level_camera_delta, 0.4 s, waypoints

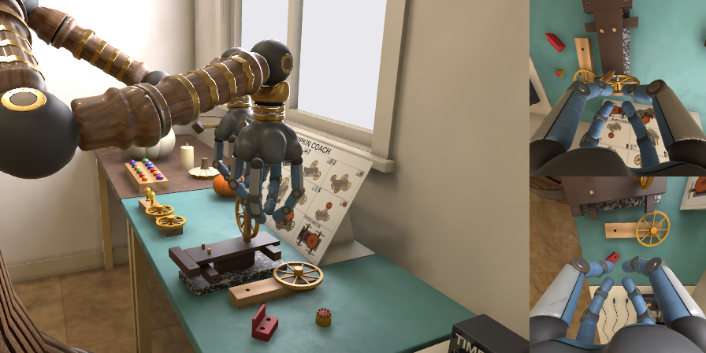R 11 316 815, 0 100 0, 95 0 -32, 29, tips 0 -24 179, 24 0 179, 0 24 178, -24 0 179. L -40 330 1034, 9 98 -15, -96 12 27, 30, tips 0 25 179, 25 0 179, 0 -25 179, -25 0 179. Base. Camera 546, 1 29 96, 100 -3 0

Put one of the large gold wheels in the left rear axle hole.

R500500500500500500501t500500500i499500499m500500500r500500500 L502518497500500500496t500497500i496500500m500504500r503500500 B500500500
